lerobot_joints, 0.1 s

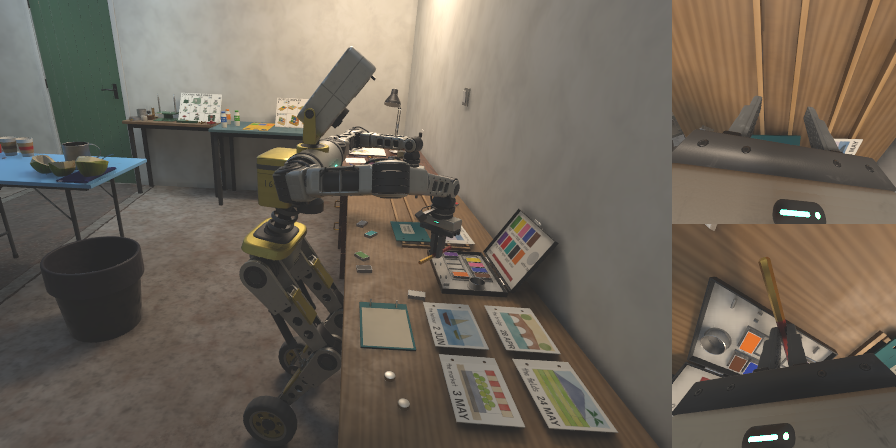R joints 105 22 -112 92 -76 74 7, 461 -75 70, 0 0 -100, -84 54 0, 10. L joints 80 89 -76 117 92 -93 -60, 338 402 96, 1 0 -100, 100 4 1, 60. Torso joints 312. Base. Camera 402 -1204 596, -21 90 -38, 97 24 4
{"right_j1.pos": 105.0, "right_j2.pos": 22.4, "right_j3.pos": -111.5, "right_j4.pos": 91.6, "right_j5.pos": -76.0, "right_j6.pos": 74.5, "right_j7.pos": 7.3, "right_grip.pos": 9, "left_j1.pos": 79.6, "left_j2.pos": 89.2, "left_j3.pos": -75.6, "left_j4.pos": 117.4, "left_j5.pos": 91.5, "left_j6.pos": -93.4, "left_j7.pos": -59.8, "left_grip.pos": 54, "t1.pos": 312.0, "forward.pos": 0.0, "left.pos": 0.0, "turn_left.pos": 0.0}

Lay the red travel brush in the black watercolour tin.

{"right_j1.pos": 103.3, "right_j2.pos": 22.0, "right_j3.pos": -109.7, "right_j4.pos": 89.5, "right_j5.pos": -77.2, "right_j6.pos": 75.4, "right_j7.pos": -11.5, "right_grip.pos": 0, "left_j1.pos": 79.6, "left_j2.pos": 89.2, "left_j3.pos": -75.5, "left_j4.pos": 117.3, "left_j5.pos": 91.5, "left_j6.pos": -93.4, "left_j7.pos": -59.8, "left_grip.pos": 54, "t1.pos": 312.0, "forward.pos": -0.1, "left.pos": 0.0, "turn_left.pos": 0.0}
